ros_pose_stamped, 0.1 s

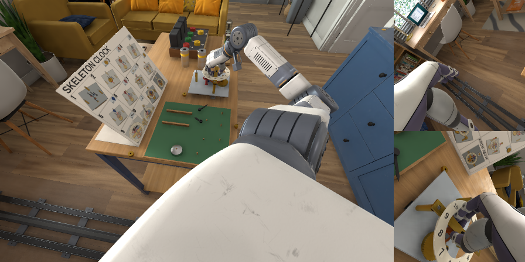R 424 -619 97, 10 -39 -91, 85 51 -13, 11, tips 15 33 124, 24 58 125, 6 60 125, -10 43 56, -22 42 51. L 539 151 293, 0 0 -100, -100 0 0, 96, tips 15 12 123, 21 -106 124, 4 -106 125, -13 -107 122, -28 -104 102. Base. Head -52 55. Camera 95 -57 538, 36 -45 -82, -78 -62 0
right_pose: {position: {x: 0.4243, y: -0.6190, z: 0.0975}, orientation: {x: 0.472, y: 0.857, z: -0.151, w: 0.142}}
right_gripper: {position: 0.0113}
right_thumb: {thumb_x: 0.0151, thumb_y: 0.0328, thumb_z: 0.1238}
right_index: {index_x: 0.0236, index_y: 0.0579, index_z: 0.1250}
right_middle: {middle_x: 0.0060, middle_y: 0.0603, middle_z: 0.1247}
right_ring: {ring_x: -0.0100, ring_y: 0.0426, ring_z: 0.0556}
right_little: {little_x: -0.0218, little_y: 0.0419, little_z: 0.0509}
left_pose: {position: {x: 0.5393, y: 0.1508, z: 0.2927}, orientation: {x: 0.707, y: -0.707, z: 0.000, w: 0.000}}
left_gripper: {position: 0.0960}
left_thumb: {thumb_x: 0.0151, thumb_y: 0.0120, thumb_z: 0.1231}
left_index: {index_x: 0.0211, index_y: -0.1056, index_z: 0.1242}
left_middle: {middle_x: 0.0040, middle_y: -0.1062, middle_z: 0.1253}
left_ring: {ring_x: -0.0125, ring_y: -0.1069, ring_z: 0.1215}
left_little: {little_x: -0.0281, little_y: -0.1044, little_z: 0.1022}
base: {forward: 0.0000, left: 0.0000, turn_left: 0.000}
head: {pan: -0.901, tilt: 0.959}

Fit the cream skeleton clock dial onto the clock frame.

right_pose: {position: {x: 0.4243, y: -0.6190, z: 0.0925}, orientation: {x: 0.472, y: 0.857, z: -0.151, w: 0.143}}
right_gripper: {position: 0.0005}
right_thumb: {thumb_x: 0.0147, thumb_y: 0.0485, thumb_z: 0.1188}
right_index: {index_x: 0.0229, index_y: 0.0526, index_z: 0.1229}
right_middle: {middle_x: 0.0055, middle_y: 0.0503, middle_z: 0.1200}
right_ring: {ring_x: -0.0101, ring_y: 0.0428, ring_z: 0.0554}
right_little: {little_x: -0.0214, little_y: 0.0419, little_z: 0.0508}
left_pose: {position: {x: 0.5393, y: 0.1509, z: 0.2927}, orientation: {x: 0.707, y: -0.707, z: 0.000, w: 0.000}}
